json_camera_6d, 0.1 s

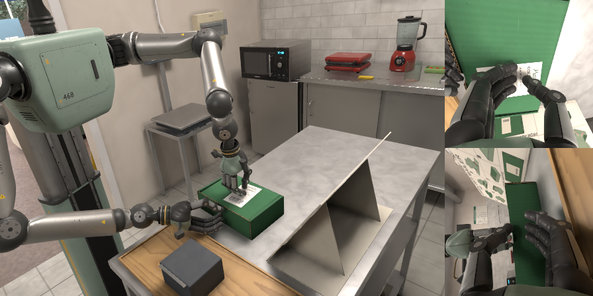R -14 210 933, 100 1 9, -4 92 40, 20, tips 0 -20 145, 23 19 147, 0 18 146, -23 18 147. L 63 132 999, 24 81 54, 71 -52 47, 8, tips 0 15 145, 23 -11 146, 0 -11 146, -23 -10 146. Base. Camera 1516, -11 -89 -44
{"right": {"position": [-0.014, 0.210, 0.933], "rotation": [0.080, 0.403, -0.912, -0.042, 0.915, 0.401], "gripper": 0.020, "thumb": [0.000, -0.020, 0.145], "index": [0.023, 0.019, 0.147], "middle": [0.000, 0.018, 0.146], "ring": [-0.023, 0.018, 0.147]}, "left": {"position": [0.063, 0.132, 0.999], "rotation": [-0.661, -0.273, 0.699, 0.713, -0.520, 0.470], "gripper": 0.008, "thumb": [0.000, 0.015, 0.145], "index": [0.023, -0.011, 0.146], "middle": [0.000, -0.011, 0.146], "ring": [-0.023, -0.010, 0.146]}, "base": [0.000, 0.000, 0.000]}

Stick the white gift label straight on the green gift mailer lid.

{"right": {"position": [-0.013, 0.215, 0.940], "rotation": [0.087, 0.425, -0.901, -0.019, 0.905, 0.425], "gripper": 0.020, "thumb": [0.000, -0.020, 0.145], "index": [0.023, 0.028, 0.148], "middle": [0.000, 0.019, 0.146], "ring": [-0.023, 0.017, 0.146]}, "left": {"position": [0.047, 0.144, 0.989], "rotation": [-0.661, -0.277, 0.698, 0.715, -0.517, 0.472], "gripper": 0.012, "thumb": [0.000, 0.014, 0.145], "index": [0.023, -0.015, 0.147], "middle": [0.000, -0.015, 0.148], "ring": [-0.023, -0.016, 0.148]}, "base": [0.000, 0.000, -0.001]}
